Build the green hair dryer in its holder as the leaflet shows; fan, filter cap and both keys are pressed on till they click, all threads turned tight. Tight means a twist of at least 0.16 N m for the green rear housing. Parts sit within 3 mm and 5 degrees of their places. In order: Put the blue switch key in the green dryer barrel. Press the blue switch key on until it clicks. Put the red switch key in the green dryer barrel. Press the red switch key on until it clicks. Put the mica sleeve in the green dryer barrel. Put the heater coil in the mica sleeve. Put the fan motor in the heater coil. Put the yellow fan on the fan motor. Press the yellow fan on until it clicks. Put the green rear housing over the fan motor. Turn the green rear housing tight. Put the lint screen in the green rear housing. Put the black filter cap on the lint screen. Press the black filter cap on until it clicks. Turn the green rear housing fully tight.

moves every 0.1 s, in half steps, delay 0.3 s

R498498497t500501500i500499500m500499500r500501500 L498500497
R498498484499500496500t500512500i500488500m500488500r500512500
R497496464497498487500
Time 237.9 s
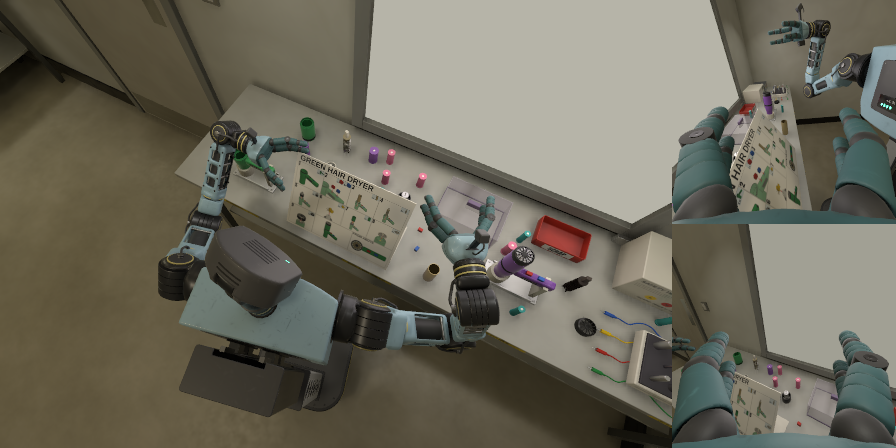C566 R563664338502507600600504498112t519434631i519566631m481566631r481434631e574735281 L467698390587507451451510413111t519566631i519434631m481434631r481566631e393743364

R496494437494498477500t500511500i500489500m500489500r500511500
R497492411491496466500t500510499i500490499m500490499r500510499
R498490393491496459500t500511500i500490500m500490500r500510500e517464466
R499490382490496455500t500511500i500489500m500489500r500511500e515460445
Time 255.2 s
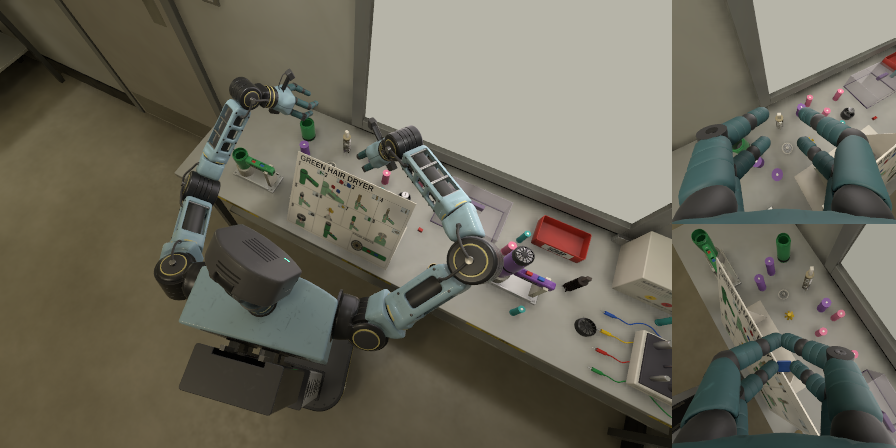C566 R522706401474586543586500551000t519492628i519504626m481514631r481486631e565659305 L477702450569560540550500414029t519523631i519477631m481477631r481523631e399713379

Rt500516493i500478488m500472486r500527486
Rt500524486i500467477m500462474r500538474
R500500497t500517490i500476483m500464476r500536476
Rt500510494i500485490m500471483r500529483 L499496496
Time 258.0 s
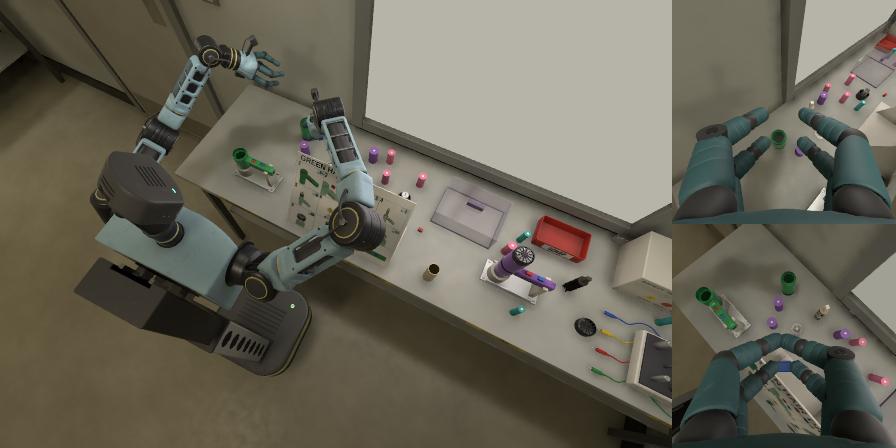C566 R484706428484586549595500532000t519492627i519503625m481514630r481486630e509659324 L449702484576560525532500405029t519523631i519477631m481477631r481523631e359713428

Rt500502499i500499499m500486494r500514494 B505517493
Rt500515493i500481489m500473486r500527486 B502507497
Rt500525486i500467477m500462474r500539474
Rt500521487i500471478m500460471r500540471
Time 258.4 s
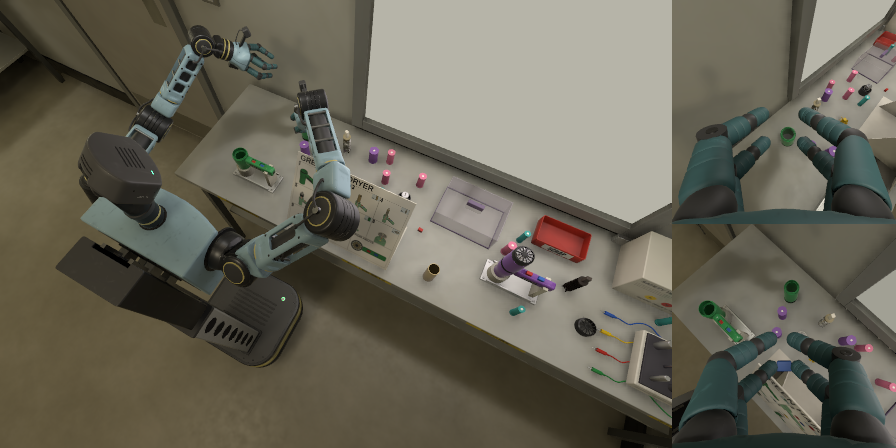C566 R476706434486586549596500528011t519485630i519512628m481515631r481485631e496659329 L443702492577560522528500404029t519523631i519477631m481477631r481523631e352713441

Rt500513493i500481488m500466479r500534479
Rt500507497i500490495m500474487r500526486
Rt500501500i500499500m500483493r500517492
Rt500494502i500508503m500492497r500508497
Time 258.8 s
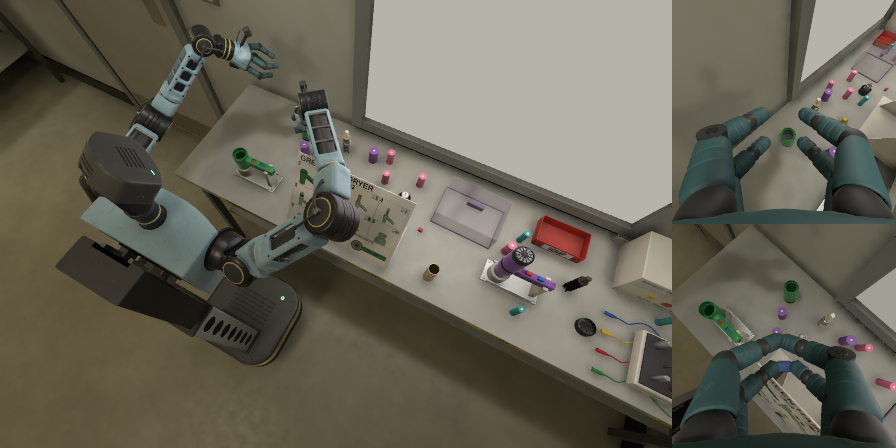C566 R477706433486586549596500528000t519493626i519502624m481514630r481487631e495659330 L444702491577560522527500404029t519523631i519477631m481477631r481523631e351713442

Rt500491503i500511505m500496499r500503499
Rt500493503i500510504
Rt500505498i500493497m500483493r500517493
Rt500519491i500475485m500468482r500532482
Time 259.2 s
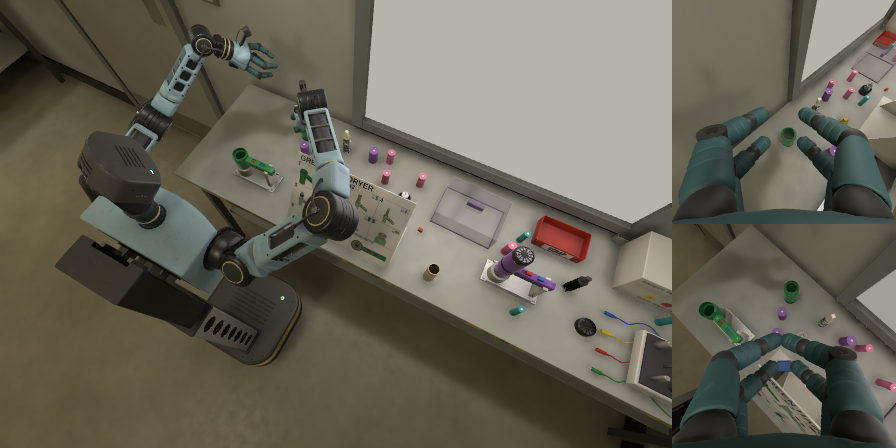C566 R477706434486586549596500528000t519490628i519506626m481515631r481486631e495659330 L444702492577560522528500404029t519523631i519477631m481477631r481523631e351713442

Rt500527484i500464473m500458469r500542469
Rt500519488i500474480m500460471r500540471
Rt500512493i500482488m500466479r500534479
R502496494t500506497i500491494m500474486r500526486
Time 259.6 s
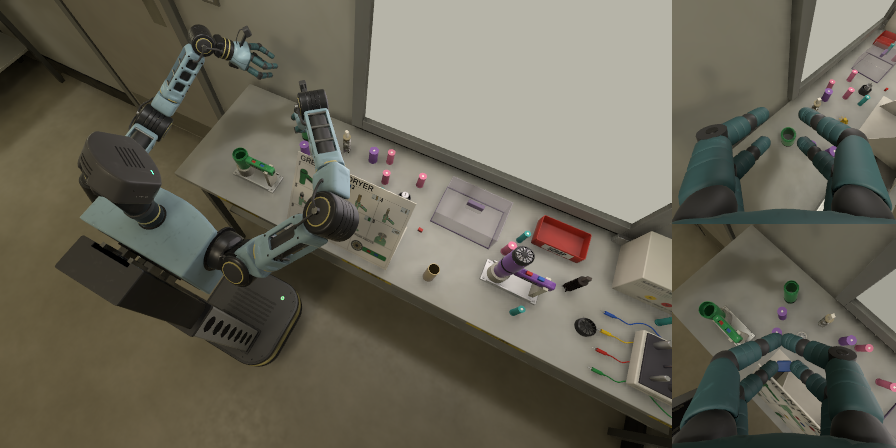C566 R477706434486586549596500528000t519493627i519503625m481514631r481486631e495659330 L444702492577560522528500404029t519523631i519477631m481477631r481523631e351713442

R512492491501504498500t500499500i500499499m500483492r500517492
R526488483501508498500t500494503i500508504m500492497r500508497
R545480472502514497500t500491504i500512505m500497499r500504499e500492467
R562474460504518498500t500493503e497488452
R576466448507522498500t500506497i500493496m500482492r500518492e496488436
R585464434507526501500t500519490i500475485m500468481r500532481e498494425
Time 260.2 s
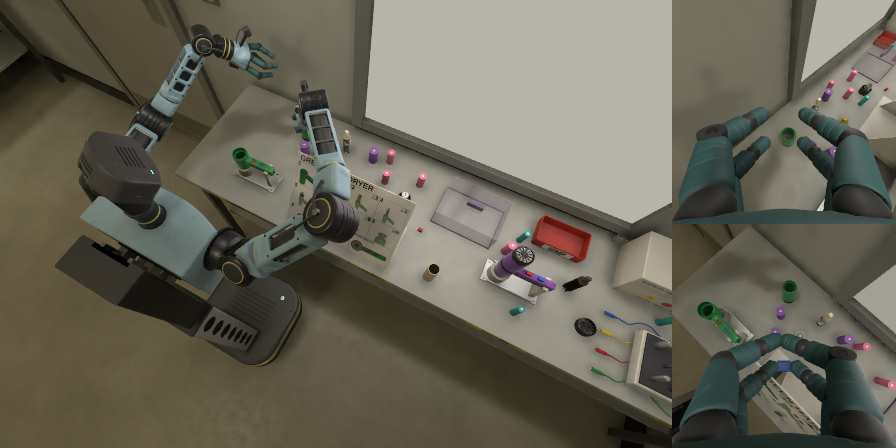C566 R479705433487586550597499526000t519490627i519504625m481514631r481486631e495659329 L444702492577560522528500404029t519523631i519477631m481477631r481523631e351713442

R592464422509530502500t500527484i500464474m500459470r500541470e498502415
R592466412509532507500t500519488i500474480m500460471r500540471e499510408
R588470407511534511500t500512493i500482488m500466478r500534478e498522402
R579478402513532515500t500506497i500491495m500474486r500526486e499534400
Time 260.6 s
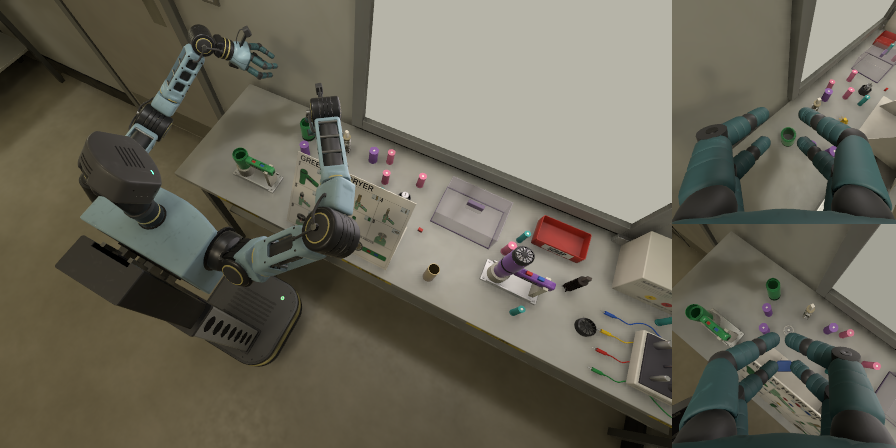C566 R490700425493584554599498515000t519492627i519504625m481514631r481486631e495658319 L444702492577560522527500404029t519523631i519477631m481477631r481523631e351713442

R562490404516528522500t500500501i500499500m500482492r500518492e501548402
R543502412516524528500t500494503i500508504m500492497r500508497e503562411
R519512426518516532500t500491504i500513505m500497499r500503499e508578422
R500520444519510535500t500493503i500511504m500496499
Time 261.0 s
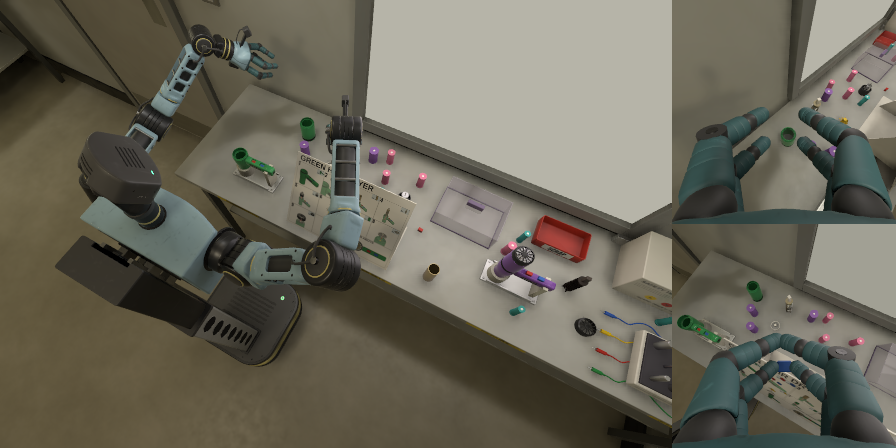C566 R505695411499580560600504497000t519492626i519502624m481514630r481486630e494661302 L444702492577560522527500404029t519523631i519477631m481477631r481523631e351713442

R491522465519502535500t500506497i500493496m500482492r500518492e521602460
R496524489517496534500t500520489i500474484m500468481r500532481e533614493
R502524514513490528500t500528483i500463473m500458469r500542469e548624533
R494524543508482522500t500519488i500473479m500459470r500541470e555628573
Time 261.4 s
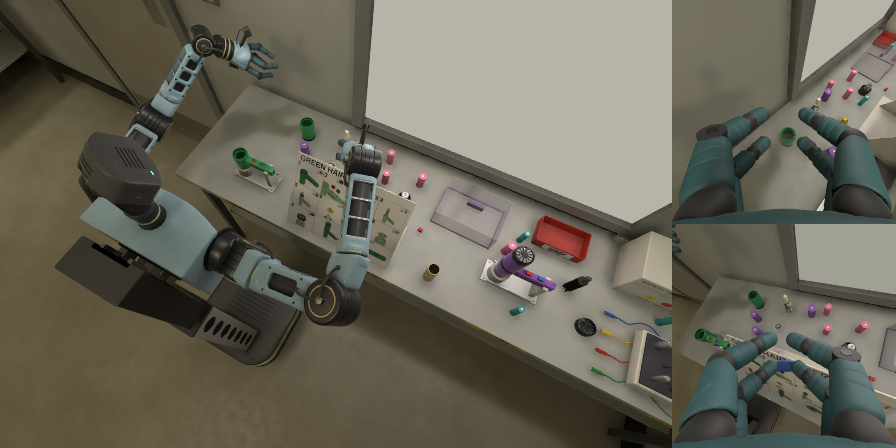C566 R511696398493572569597522487011t519484630i519512628m481515631r481485631e495674287 L444702492577560522527500404029t519523631i519477631m481477631r481523631e351712442

R473522570503476512500t500513493i500482488m500465478r500535478e556616610
R450514590498470503500t500507497i500490494m500473485r500527485e548580634
R426502602492466494500t500501500i500498499m500481492r500519491e535542647
R409486604489464481500t500494502i500507503m500491496r500510496e523504652
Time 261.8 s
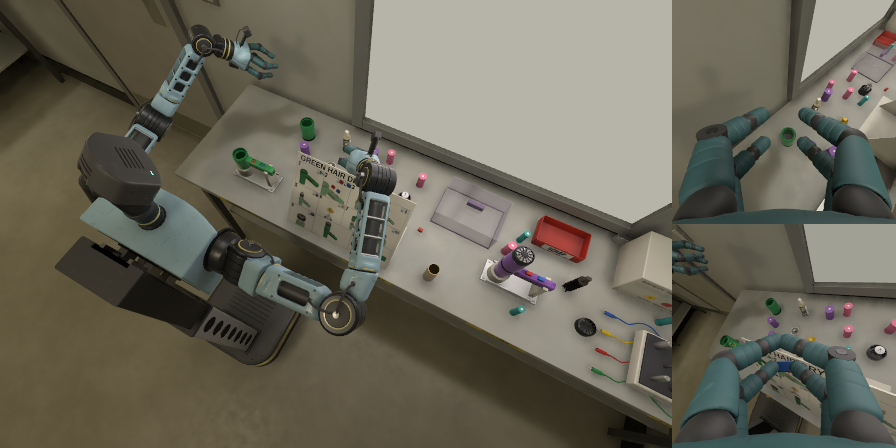C566 R511699398478563575592539494000t519493626i519502624m481514630r481486630e501693289 L444702491577560522528500404029t519523631i519477631m481477631r481523631e351712442

R399474596487466472500t500491504i500513505m500497499r500503499e510482650
R401466585486470466500t500492503i500511505e497460640 Le503498500
R405464573487474462500t500506498i500493497m500481492r500519492e486446629
R415462560486478459500t500521488i500472482m500465478r500535478e478436610
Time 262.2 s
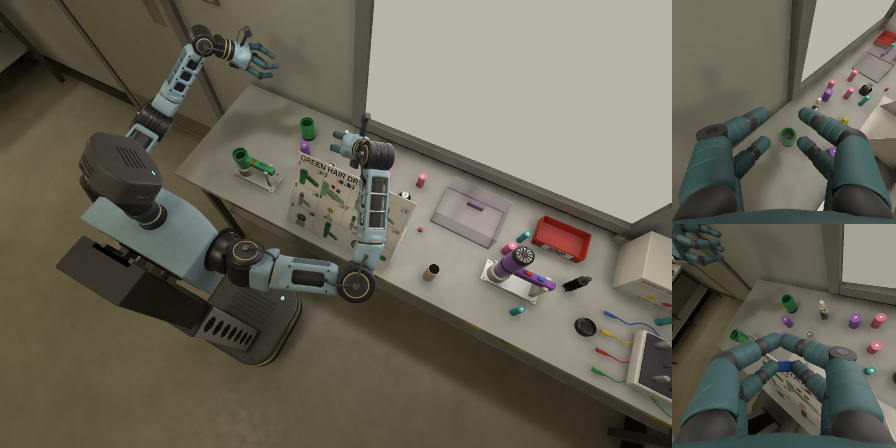C566 R502702414465565567591539510000t519491627i519504625m481514631r481486630e508703311 L444702492577560522528500404029t519523631i519477631m481477631r481523631e351713442

R425462548489484459500t500530480i500461467m500455464r500545464e474436589
R439464536491488463500t500520486i500471476m500457466r500543466e472438572
R452468526495492468500t500514492i500479485m500462475r500537475e474448553
R464476517495496474500t500508496i500487492m500469482r500530482e478458538
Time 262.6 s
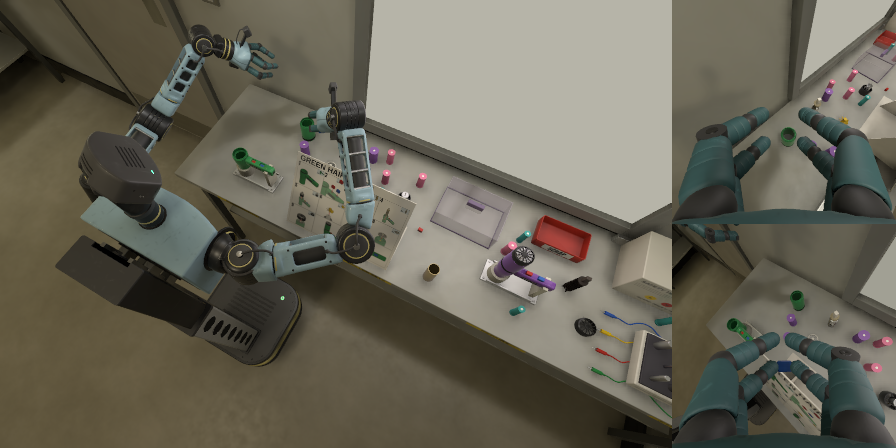C566 R487697427469577555595522522000t519492627i519504625m481514631r481486630e507696333 L444702492577560522528500404029t519523631i519477631m481477631r481523631e351713442

R477484510498498480500t500502499i500495497m500477489r500522489
R486490505t500496502i500504502m500486495r500513495
Rt500490504i500513506m500496499r500504499
Ri500513505m500496499r500503499
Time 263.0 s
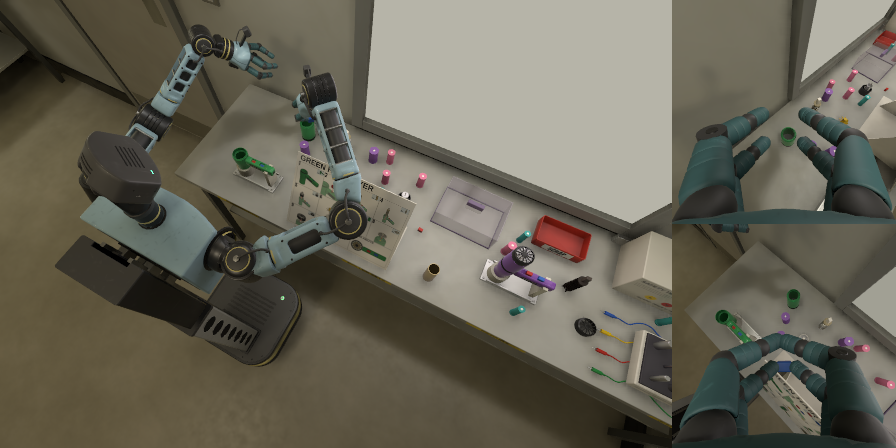C566 R478692433482585550596504527000t519493626i519502623m481514630r481487630e503686343 L444702492577560522528500404029t519523631i519477631m481477631r481523631e351713442

Rt500502500i500499500m500485494r500515494
Rt500518491i500477486m500469482r500531482
Rt500529482i500462470m500456466r500544466
Rt500524484i500468474m500456465r500544465
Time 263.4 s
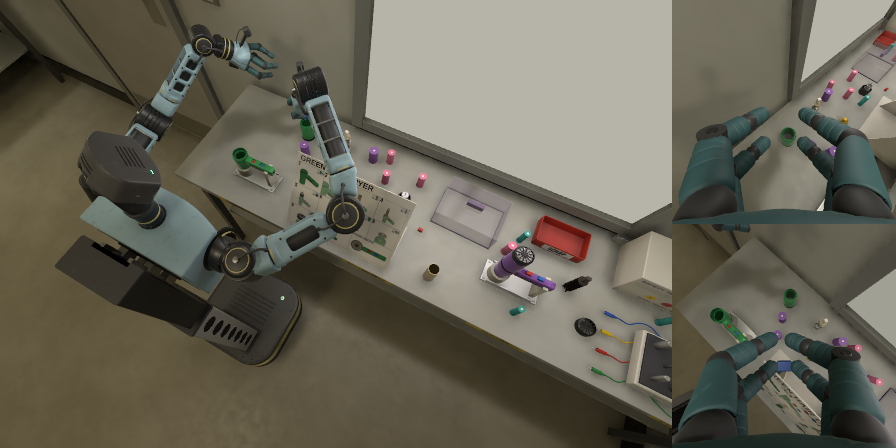C566 R477691434486586549596500528010t519485630i519511628m481515631r481485631e502684344 L444702492577560522528500404029t519523631i519477631m481477631r481523631e351713442

Rt500517490i500477483m500460471r500539471
Rt500511494i500485490m500467479r500533479
Rt500505498i500492496m500475487r500525487
Rt500499501i500501501m500483493r500516493
R494504498500502500500t500493503i500510504m500493497r500507497 L497494498
R482522501500508500500t500491504i500513506m500496499r500503499 L497480498
R465546506500516500500t500493503i500509504m500495498r500506498 L497464498
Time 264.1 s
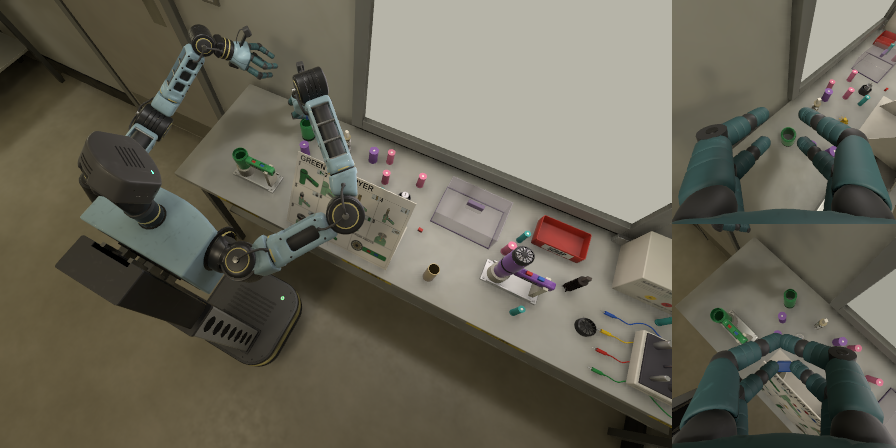C566 R477691434486586549596500528000t519492627i519503623m481514631r481486631e502684344 L444702492577560522528500404029t519523631i519477631m481477631r481523631e351713442

R445574513500526500500t500508496i500489494m500478489r500522489 L500448497
R431594517500532500500t500523487i500470479m500463476r500537476 L500440497
R420604518502538501500t500528482i500463471m500457467r500543467 L498444499
R416610520502538501500t500519488i500474480m500459469r500541469 L497458498
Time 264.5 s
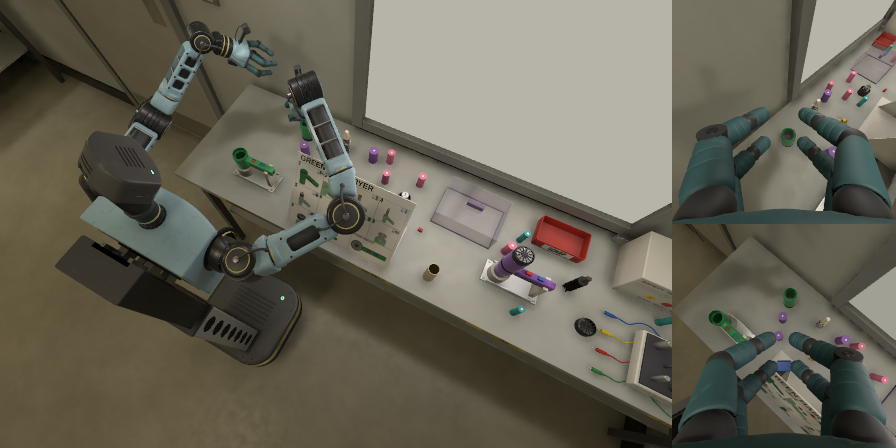C566 R474695435489586550597500522013t519484630i519513628m481515631r481485631e503685344 L444699492577560522527500404029t519523631i519477631m481477631r481523631e351711443

R414612519502540501500t500512493i500483489m500465477r500535477 L497474498
R414612519502540501500t500507497i500491495m500472485r500528485
R414612519502540501500t500501500i500499500m500481491r500519491
R416612520502540501500t500494503i500508504m500490496r500510496
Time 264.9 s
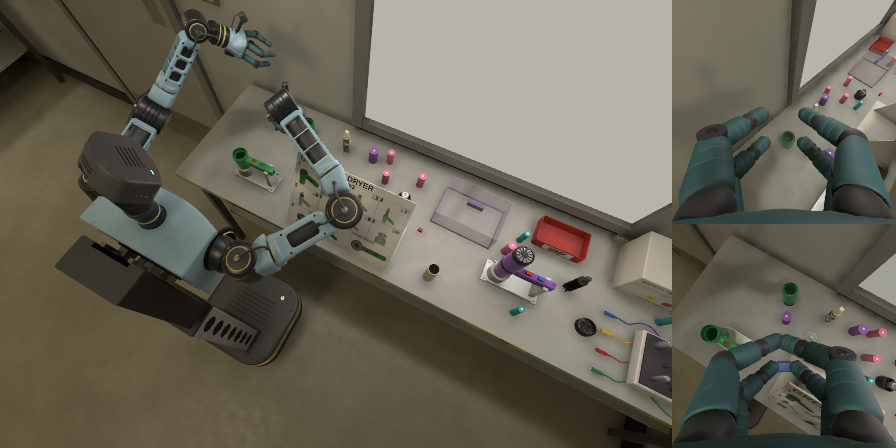C566 R462713438500586551600500501000t519493626i519502622m481514630r481487630e502689348 L444690492577560522528500404029t519523631i519477631m481477631r481523631e353705443

R416614520500540500500t500490504i500514506m500497499r500503499
R416612520500540500500i500512505r500504499
R418608520500538500500t500503499i500497499m500485494r500515494
R425600518502536501500t500519490i500475485m500468482r500532482
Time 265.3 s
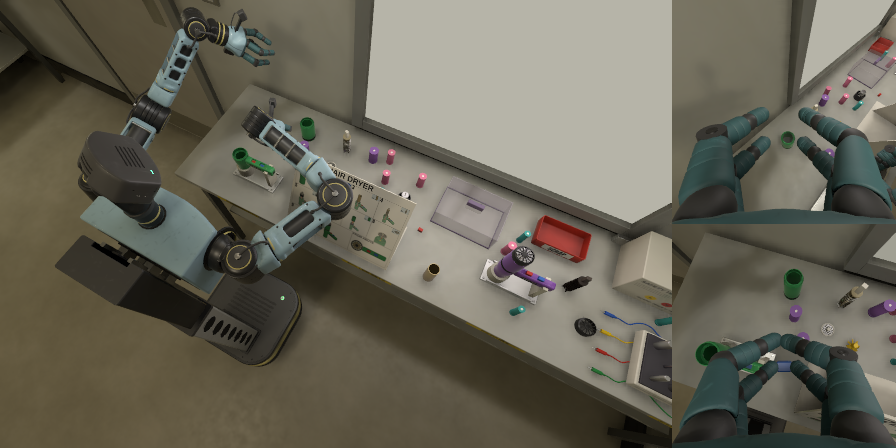C566 R448731442511586550598500478000t519489628i519505625m481515631r481486631e496694359 L444689492577560522528500404029t519523631i519477631m481477631r481523631e354704443

R439582513503528500500t500530481i500461469m500456465r500544465
R455560508503522500500t500524484i500467473m500456464r500544464
R475534503t500517489i500476482m500460470r500540470
Rt500511494i500484490m500466479r500534479
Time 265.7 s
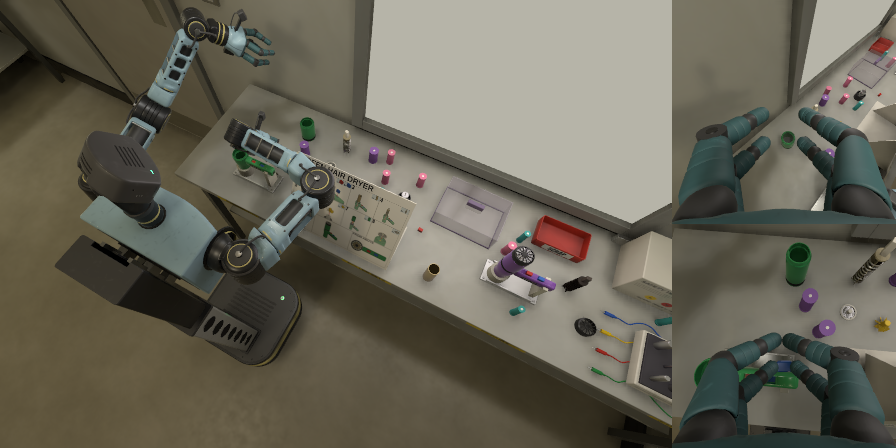C566 R436749446521586546591500458000t519493626i519503624m481514631r481486631e485700372 L444689492577560522528500404029t519523631i519477631m481477631r481523631e354704443

Rt500506498i500492496m500474486r500526486
Rt500499501i500500501m500482492r500518492
Rt500493503i500509504m500492497r500508497
Rt500491504i500513505m500497499r500503499
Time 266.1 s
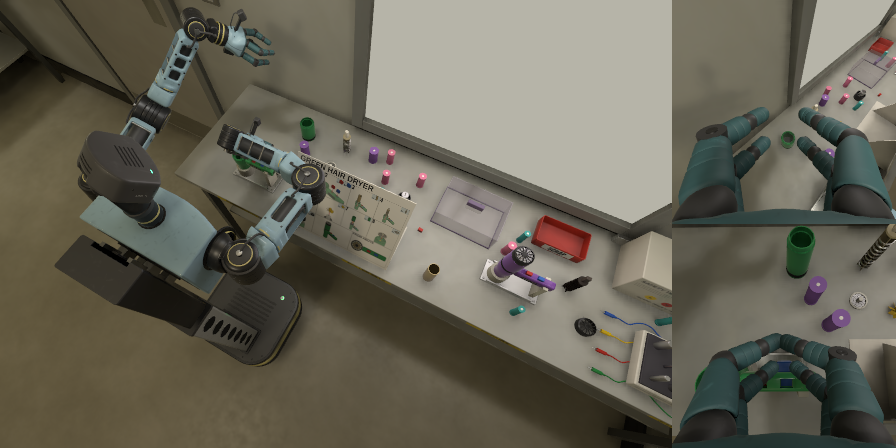C566 R431755447525585545587500451000t519493626i519502623m481514630r481486630e478704376 L444689492577560522528500404029t519523631i519477631m481477631r481523631e354704443

Rt500494503i500510504m500494498r500506498
Rt500509496i500489494m500477489r500523489
Rt500523486i500469479m500463475r500537475
Rt500528482i500463471m500456466r500544466
Rt500519488i500474479m500458468r500542468
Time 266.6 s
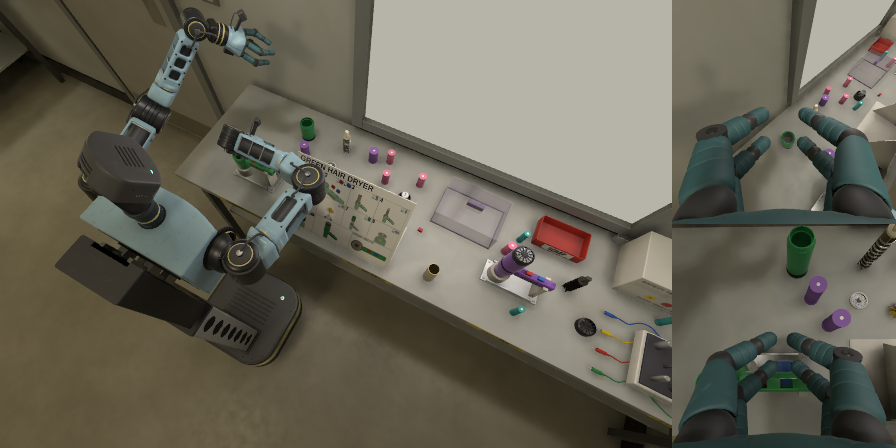C566 R431755447525585546587500452012t519484630i519512628m481515631r481485631e478704376 L444689492577560522528500404029t519523631i519477631m481477631r481523631e354704443

Rt500512493i500482488m500465477r500535477
Rt500506497i500490494m500472485r500528484
Rt500501500i500498499m500480491r500520491
Rt500494503i500507504m500490496r500511496
Rt500490504i500514506m500497499r500503499
L501498496
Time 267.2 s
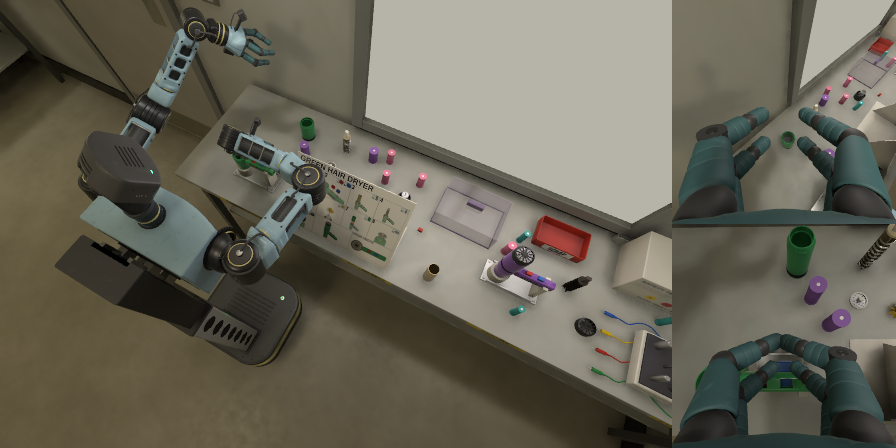C566 R431755447525585546588500452000t519492626i519502623m481514630r481486630e478704376 L444689492577560522528500404029t519523631i519477631m481477631r481523631e354704443

Rt500503499i500497499m500485494r500515494
Rt500519491i500475485m500468482r500532482
Rt500530481i500461469m500456465r500544465
Rt500524484i500467473m500456464r500544464
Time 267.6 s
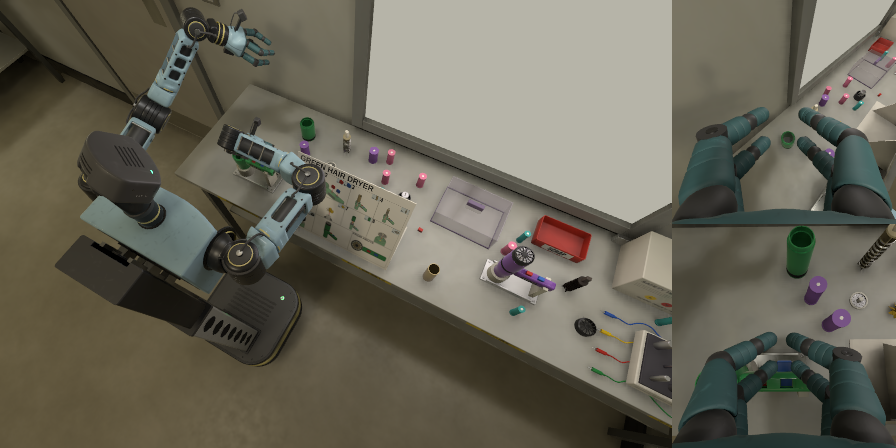C566 R431755447525585546587500452012t519484630i519512628m481515631r481485631e478704376 L444689492577560522528500404029t519523631i519477631m481477631r481523631e354704443

Rt500517489i500476482m500460470r500540470
Rt500512494i500484490m500466479r500534479
Rt500506498i500492496m500474486r500526486
Rt500500501i500500501m500482492r500518492
Rt500494503i500509504m500492497r500508497
R499500492t500491504i500513505m500497499r500503499
R493504479t500492503m500496499
R487510467501500498500t500504498i500496498m500485493r500515493
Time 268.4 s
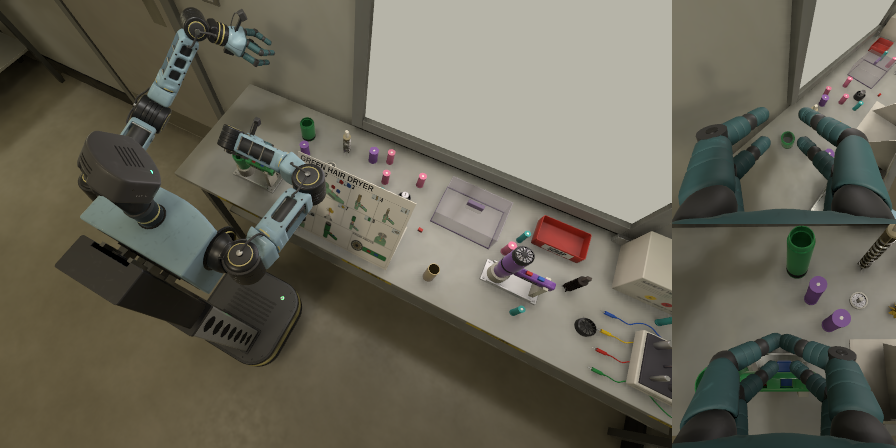C566 R431755447525585546588500452000t519492627i519503624m481514630r481486631e478704376 L444689492577560522528500404029t519523631i519477631m481477631r481523631e354704443

R484514459t500518491i500476487m500470483r500530483
R486518463501500498500t500528483i500463473m500458469r500542469
R490520474i500469476m500458468r500542468
R495520486t500516490i500478484m500462474r500538474
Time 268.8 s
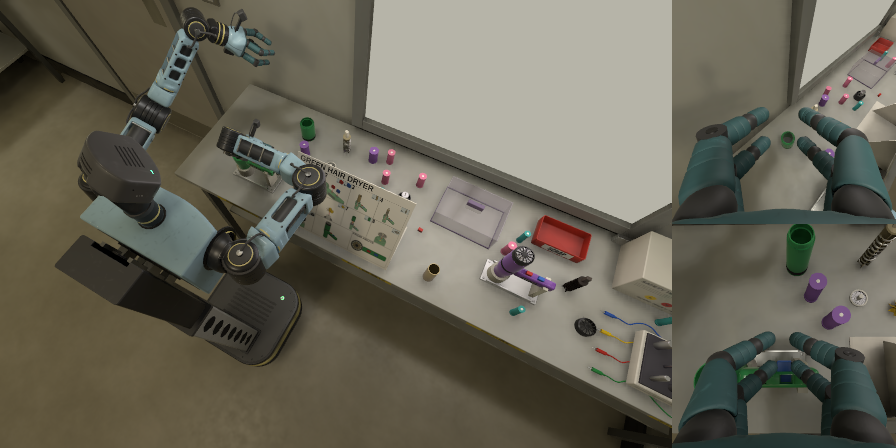C566 R430756445525585546588500452012t519484630i519513628m481515631r481485631e479704376 L444689492577560522528500404029t519523631i519477631m481477631r481523631e354704443

R498514493t500510495i500486491m500470482r500531482
Rt500504499i500494497m500478489r500523489
Rt500497502i500503502m500486495r500514495
Rt500491504i500512505m500496499r500504499
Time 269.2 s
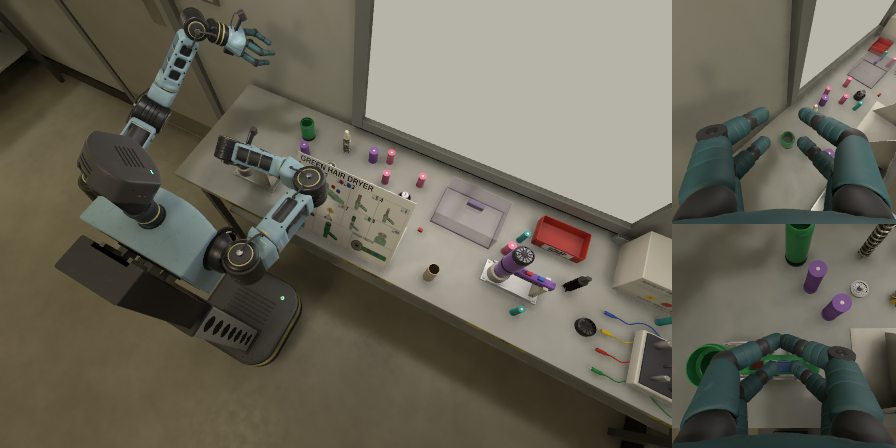C566 R428759441526585546588500452000t519493626i519502623m481514630r481486630e479706376 L444689492577560522528500404029t519523631i519477631m481477631r481523631e354704443

Ri500512505m500497499r500504499
Rt500497501i500506502m500493497r500507497
Rt500511495i500487494m500478490r500522490
Rt500522488i500470482m500465479r500535478
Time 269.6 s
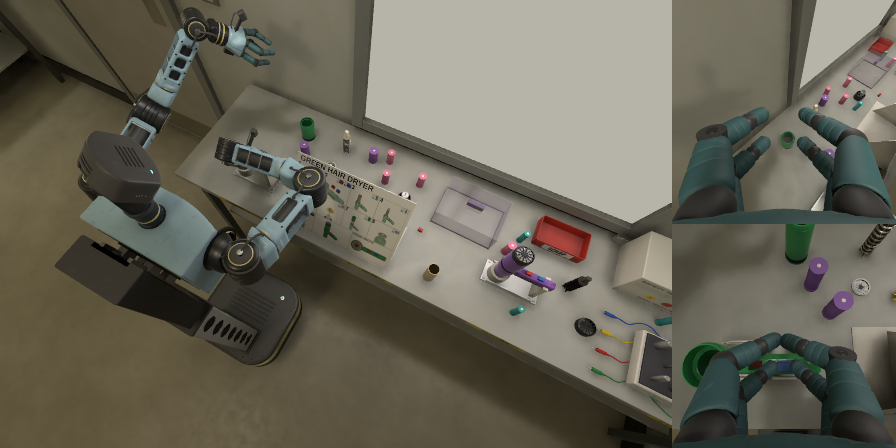C566 R428760441526585546588500452000t519489629i519505625m481515631r481485631e479706376 L444689492577560522528500404029t519523631i519477631m481477631r481523631e354704443

Rt500525485i500466475m500459471r500541470
Rt500516490i500476483m500462474r500539473
Rt500510494i500485490m500469481r500532481
Rt500504498i500493496m500477488r500524488
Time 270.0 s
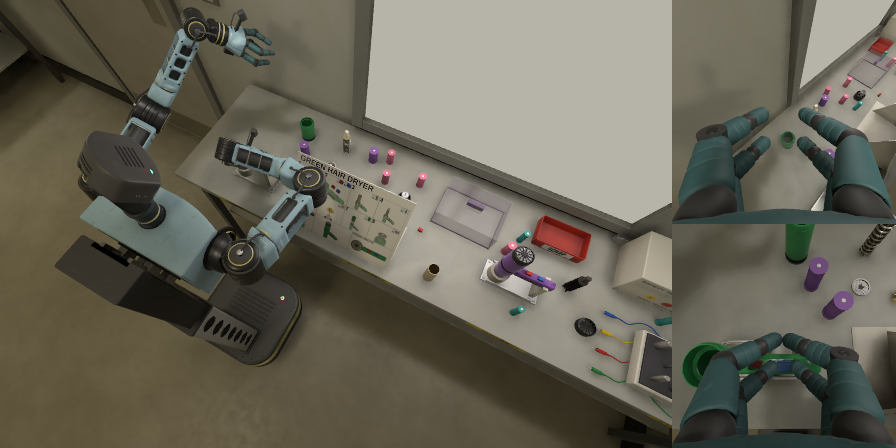C566 R428760441526585546588500452000t519493627i519504625m481514630r481486631e479706376 L444689492577560522528500404029t519523631i519477631m481477631r481523631e354704443

R500504497t500498501i500502501m500486494r500515494
R500508497t500492504i500511505m500496499r500505499
R501508498t500492504i500512505m500497499r500504499
Rt500496502i500506503m500493498r500507498
Rt500510495i500487493m500478489r500522489
R501500496t500521488i500471482m500466479r500534479
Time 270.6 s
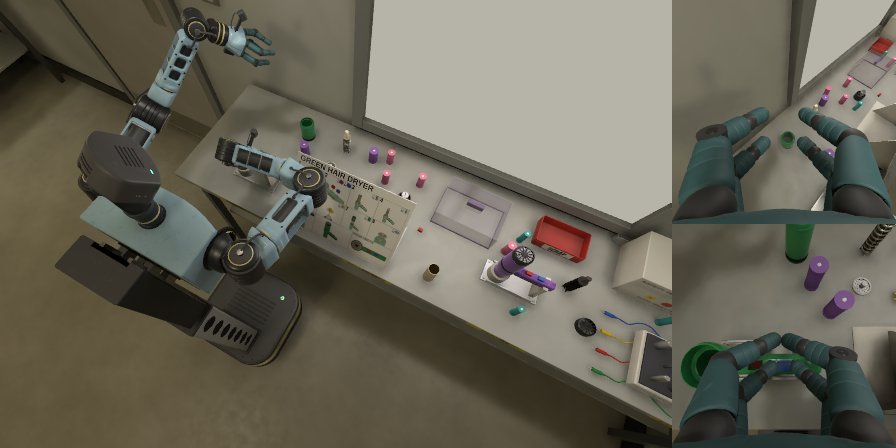C566 R428761441526585546588500452003t519488629i519507627m481515631r481485631e479707376 L444689492577560522528500404029t519523631i519477631m481477631r481523631e354704443

Rt500522487i500470480m500463476r500537475
Rt500514493i500481487m500466479r500534478
Rt500507497i500489494m500474486r500527486
Rt500501500i500498499m500482492r500518492
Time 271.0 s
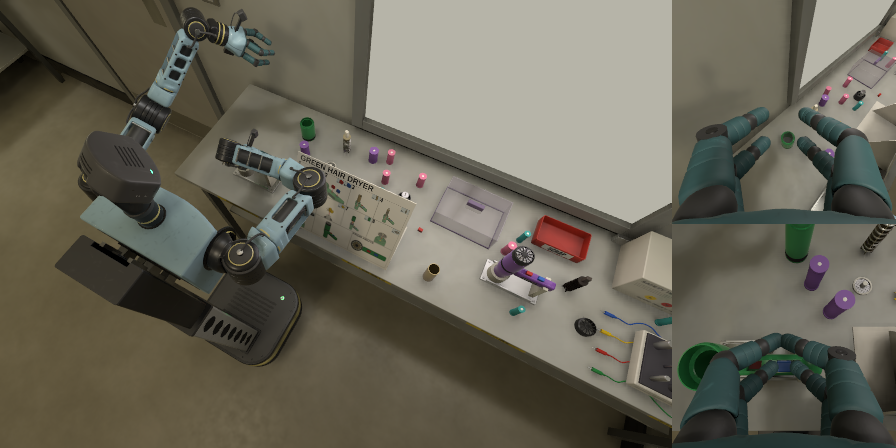C566 R428761441526585546588500452000t519493626i519503624m481514630r481486631e479707376 L444689492577560522528500404029t519523631i519477631m481477631r481523631e354704443

Rt500495502i500507503m500492497r500508497
Rt500492503i500512504m500497499r500504498
Ri500511504r500504499
Rt500494502i500509503m500499499r500502499
Rt500493502i500510503m500503500r500497500
Rt500493501i500509502m500505500r500495500
